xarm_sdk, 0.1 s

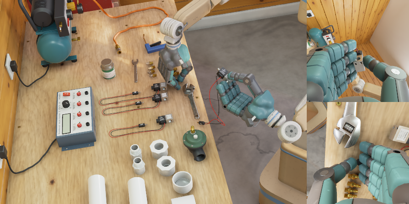R 425 -546 926, 0 0 -100, 85 -53 0, 4, tips 0 -16 179, 43 14 183, 14 14 183, -14 14 183, -43 14 183. L 563 -192 1172, -3 -90 43, -24 42 87, 12, tips 0 24 180, 43 -14 183, 14 -14 183, -14 -14 183, -43 -14 183. Camera 1689 514 2359, -52 -51 -69, -61 78 -11
right.set_servo_cartesian([424.7, -546.0, 926.1, 180.0, 0.0, 57.9])
right.set_gripper_position(21)
right.move_thumb(0.0, -15.8, 179.2)
right.move_index(42.7, 14.0, 183.0)
right.move_middle(14.2, 14.0, 183.0)
right.move_ring(-14.2, 14.0, 183.0)
right.move_little(-42.7, 14.0, 183.0)
left.set_servo_cartesian([563.0, -192.1, 1171.5, 64.0, -13.4, 4.4])
left.set_gripper_position(67)
left.move_thumb(0.0, 24.4, 179.6)
left.move_index(42.7, -13.7, 182.6)
left.move_middle(14.2, -13.6, 182.6)
left.move_ring(-14.2, -13.8, 182.7)
left.move_little(-42.7, -13.6, 182.6)

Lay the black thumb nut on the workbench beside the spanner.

right.set_servo_cartesian([424.5, -545.0, 922.9, 180.2, -0.2, 57.9])
right.set_gripper_position(0)
right.move_thumb(0.0, -12.9, 178.2)
right.move_index(42.7, 13.1, 182.3)
right.move_middle(14.2, 12.0, 183.0)
right.move_ring(-14.2, 12.5, 183.0)
right.move_little(-42.7, 13.1, 182.3)
left.set_servo_cartesian([563.2, -192.5, 1171.9, 63.9, -13.4, 4.4])
left.set_gripper_position(1)
left.move_thumb(0.0, 1.4, 170.6)
left.move_index(42.7, -3.3, 178.2)
left.move_middle(14.2, -1.2, 177.2)
left.move_ring(-14.2, 2.1, 174.7)
left.move_little(-42.7, -3.2, 178.2)
